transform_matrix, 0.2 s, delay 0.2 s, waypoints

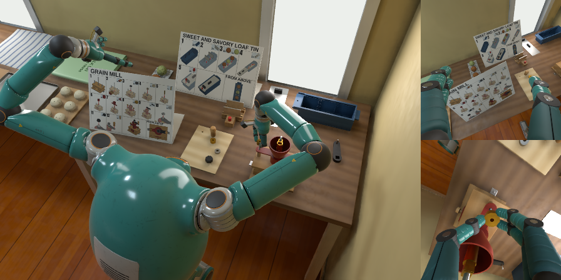R 479 -167 168, 1 1 -100, 76 64 1, 16, tips 0 -17 145, 12 16 147, -12 17 146. L 341 366 512, 79 -7 -61, -22 -96 -18, 126, tips 0 75 145, 12 -74 147, -12 -74 147. Base. Camera -409 -516 1338, 53 35 -77, 51 -86 -4
right matrix: -0.645 0.764 0.008 0.479 0.764 0.645 0.012 -0.167 0.004 0.014 -1.000 0.168; gripper: 0.016; thumb: 0.000 -0.017 0.145; index: 0.012 0.016 0.147; middle: -0.012 0.017 0.146
left matrix: 0.575 -0.224 0.787 0.341 -0.279 -0.958 -0.068 0.366 0.769 -0.181 -0.613 0.512; gripper: 0.126; thumb: 0.000 0.075 0.145; index: 0.012 -0.074 0.147; middle: -0.012 -0.074 0.147
base: 0.000 0.000 0.000

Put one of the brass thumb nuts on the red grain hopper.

right matrix: -0.635 0.773 0.009 0.477 0.773 0.634 0.012 -0.169 0.003 0.015 -1.000 0.148; gripper: 0.002; thumb: 0.000 -0.005 0.141; index: 0.012 0.006 0.143; middle: -0.012 0.008 0.143
left matrix: 0.565 -0.221 0.795 0.341 -0.280 -0.958 -0.068 0.365 0.776 -0.184 -0.603 0.512
